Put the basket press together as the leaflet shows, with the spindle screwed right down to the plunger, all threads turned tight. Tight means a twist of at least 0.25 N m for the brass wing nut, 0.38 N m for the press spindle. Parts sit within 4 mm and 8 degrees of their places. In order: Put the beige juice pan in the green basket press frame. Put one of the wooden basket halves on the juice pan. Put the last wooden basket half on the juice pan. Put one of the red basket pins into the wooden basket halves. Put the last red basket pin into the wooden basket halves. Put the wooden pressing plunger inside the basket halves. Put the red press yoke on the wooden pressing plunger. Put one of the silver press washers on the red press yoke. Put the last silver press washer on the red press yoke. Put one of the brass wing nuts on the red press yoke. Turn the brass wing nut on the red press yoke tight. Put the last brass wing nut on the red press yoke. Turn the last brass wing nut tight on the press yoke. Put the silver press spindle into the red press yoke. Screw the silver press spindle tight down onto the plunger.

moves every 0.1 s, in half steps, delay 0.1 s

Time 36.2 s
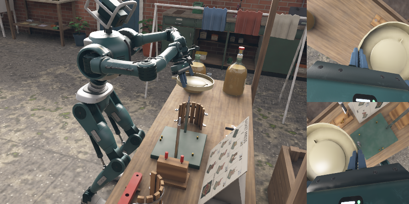C527 R549645586533591473437500422004e496604535 L564645634542591503508500400003e532602706

B497461500
B497462500
B497463499
B497464500
B498465500
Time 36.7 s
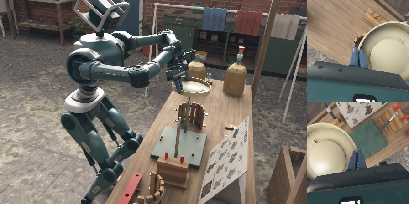C527 R541645566533591473437500422004e488604515 L557645614542591503508500400003e524602686

B498467500
B498468499
B497470499
B497471500
B498473500
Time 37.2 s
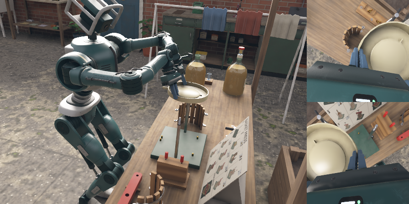C527 R535645549533591473437500422004e481604498 L550645597542591503508500400003e518602669

B499475500
B499478500
B498480500
B498481500
B499483500
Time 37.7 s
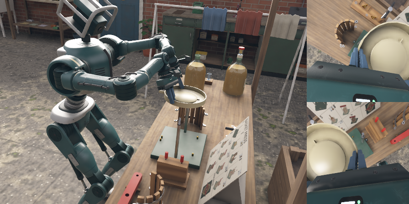C527 R530645537533591473437500422004e476604486 L545645585542591503508500400003e513602657

B499486500
B499488500
B499491500
B500493500
B500496500
